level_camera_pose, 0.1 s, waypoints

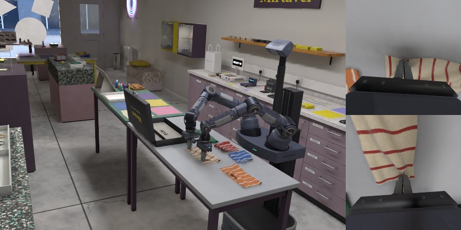R 150 909 2141, 1 100 -1, -88 0 -47, 2. L 229 909 1955, 0 100 0, -47 0 88, 2. Base. Camera 1774, 1 30 95, 100 -4 0
R538727785501600499412500453002 L557727739500600500453500588002 B500500500

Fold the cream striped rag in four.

R537728785500600499412500453039 L558728737499600498453501588039 B500499500
